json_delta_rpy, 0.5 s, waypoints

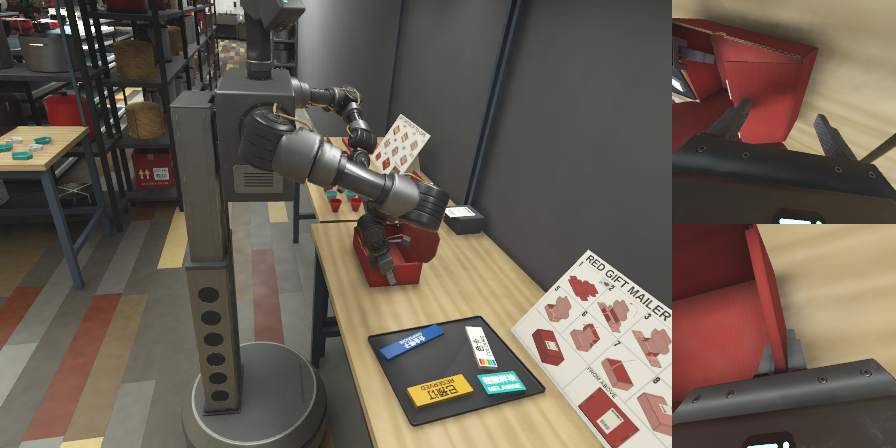R 447 -99 26, 41 1 -91, 3 -100 0, 10. L 430 149 115, 27 -37 -89, 7 93 -37, 89. Base. Camera 76 -1100 787, 15 86 -48, 99 -14 6

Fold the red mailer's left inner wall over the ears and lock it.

{"right": {"position": {"x": 3.2, "y": 0.1, "z": -6.1}, "rotation": {"roll": 0.0, "pitch": -2.2, "yaw": 0.0}, "grip": 0.08}, "left": {"position": {"x": 13.2, "y": -10.1, "z": -40.5}, "rotation": {"roll": 6.6, "pitch": -9.8, "yaw": 1.6}, "grip": 0.44}}
